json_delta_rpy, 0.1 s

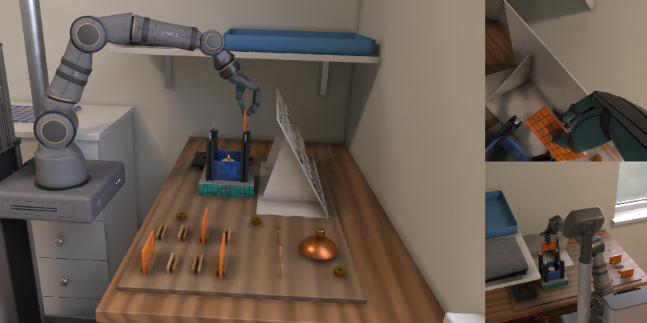R 564 134 1051, -1 1 -100, 100 3 0, 2, tips 13 30 105, 20 45 105, 5 44 106. Base. Camera 630 -1106 1344, -6 94 -34, 100 7 3

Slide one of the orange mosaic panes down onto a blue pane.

{"arm": {"position": {"x": -0.1, "y": 0.3, "z": -3.8}, "rotation": {"roll": -0.4, "pitch": 0.0, "yaw": 0.8}, "grip": 0.00}}
